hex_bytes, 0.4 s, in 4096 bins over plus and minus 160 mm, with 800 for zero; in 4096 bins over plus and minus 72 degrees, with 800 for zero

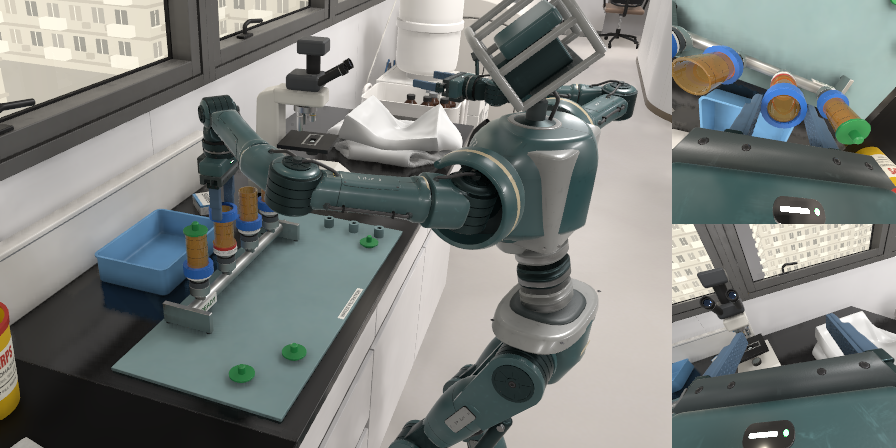R 273 467 1845, -81 1 58, 58 -1 81, 110. L -220 602 1253, 0 100 1, -23 1 -97, 58. Base. Camera 1662, 1 45 89, 100 -3 0

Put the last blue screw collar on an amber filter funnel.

8008008008008008000008028018368008008008F1800800800
